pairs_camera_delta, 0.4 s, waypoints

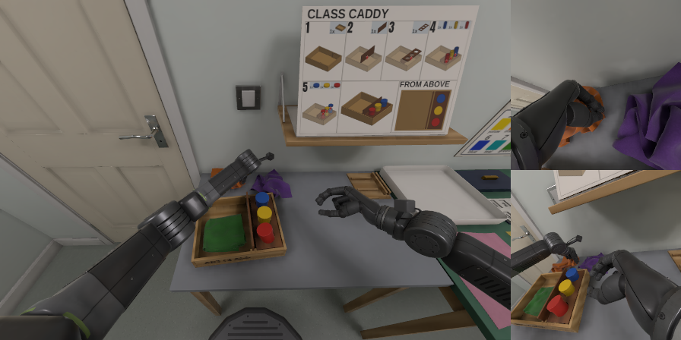R 193 105 511, -81 33 48, 8 -75 65, 19, tips 15 30 125, 24 63 125, 6 63 126, -10 41 66, -21 39 60. L -59 47 808, 1 72 69, 47 60 -64, 0, tips 13 -39 125, 24 -49 125, 6 -53 125, -10 -41 58, -21 -40 52. Base. Head 0 42. Camera 613, 0 -72 -70

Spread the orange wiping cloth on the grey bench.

R: grip=+1 thumb thumb_x=+0 thumb_y=+0 thumb_z=+0 ring ring_x=+0 ring_y=+0 ring_z=+0 little little_x=+0 little_y=+0 little_z=+0 | L: position x=+0 y=-3 z=-4 rotation rx=-0.2 ry=+0.0 rz=-0.1 thumb thumb_x=+2 thumb_y=-15 thumb_z=-5 index index_x=-2 index_y=+6 index_z=-2 middle middle_x=+0 middle_y=+6 middle_z=-2 ring ring_x=+0 ring_y=-1 ring_z=-1 little little_x=+0 little_y=-1 little_z=-1 | base forward=+1 left=+0 turn_left=+0.0 | head pan=+0.7 tilt=+0.0
